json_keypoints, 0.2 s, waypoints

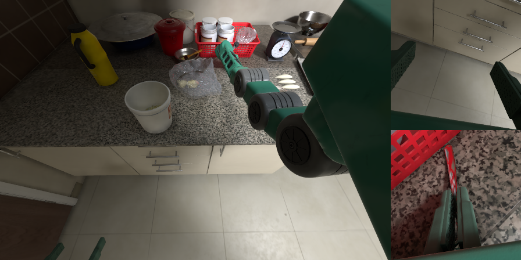R 119 -1060 8, -29 -71 -65, -92 38 0, 6. L 522 34 53, 22 -75 -62, -96 -28 0, 104. Base. Head -80 56. Camera 212 -71 563, 9 -55 -83, -99 -17 0
{"right": {"points": [154.3, -975.0, 85.7, 131.1, -1064.6, 8.2, 107.0, -1054.6, 8.3]}, "left": {"points": [496.3, 124.6, 127.7, 462.9, 17.1, 53.2, 582.0, 51.5, 53.2]}, "base": [0.0, 0.0, 0.000], "head": [-1.402, 0.976]}

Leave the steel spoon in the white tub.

{"right": {"points": [161.4, -958.6, 99.0, 135.4, -1047.3, 21.8, 116.9, -1039.6, 21.9]}, "left": {"points": [496.2, 125.5, 128.0, 462.8, 18.1, 53.3, 582.0, 52.5, 53.5]}, "head": [-1.400, 0.976]}
